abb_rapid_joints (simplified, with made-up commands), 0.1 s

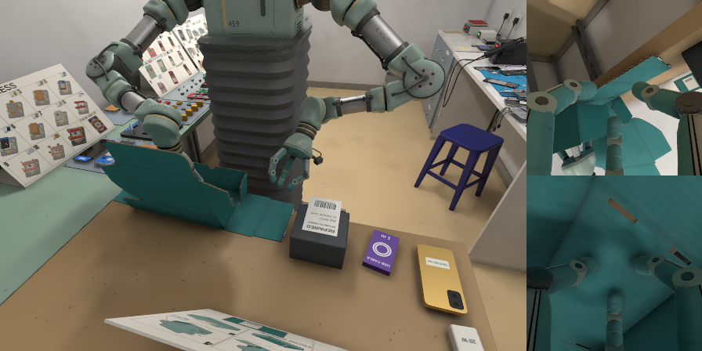R joints 60 24 -87 89 91 -96 -87, 473 -95 18, 1 0 -100, -100 -5 -1, 45, tips 0 -30 147, 27 15 146, -26 15 146. L joints 33 54 -98 130 -5 -75 20, 367 172 41, 73 -26 -63, 33 94 -1, 44, tips 0 30 147, 26 -15 147, -26 -15 146. Torso joints 484. Base. Camera 984 330 555, -75 -26 -61, -30 95 -4
T_ROB_R: MoveAbsJ [59.7,23.8,-87.3,89.3,90.7,-95.9,-86.7], v10, fine, tool0;
T_ROB_R: g_MoveTo 44.6;
T_ROB_R: Set_thumb [0.0,-30.2,146.6];
T_ROB_R: Set_index [26.5,15.1,146.4];
T_ROB_R: Set_middle [-26.3,14.9,146.4];
T_ROB_L: MoveAbsJ [33.1,53.8,-98.0,130.0,-4.8,-75.2,19.8], v10, fine, tool0;
T_ROB_L: g_MoveTo 44.0;
T_ROB_L: Set_thumb [0.0,30.1,146.6];
T_ROB_L: Set_index [26.1,-14.8,146.7];
T_ROB_L: Set_middle [-26.0,-14.8,146.5];
Set_torso [484.5];
Set_base [0.0,0.0,0.0];

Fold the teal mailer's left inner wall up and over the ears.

T_ROB_R: MoveAbsJ [58.8,23.7,-87.5,88.9,89.8,-95.1,-86.6], v60, fine, tool0;
T_ROB_R: g_MoveTo 56.9;
T_ROB_R: Set_index [31.2,23.2,148.6];
T_ROB_R: Set_middle [-35.5,18.6,148.9];
T_ROB_L: MoveAbsJ [23.2,50.2,-98.2,117.0,-33.7,-74.6,40.5], v600, fine, tool0;
T_ROB_L: Set_thumb [0.0,29.4,146.9];
T_ROB_L: Set_index [25.9,-14.7,146.7];
T_ROB_L: Set_middle [-25.8,-14.9,146.9];
Set_torso [483.4];
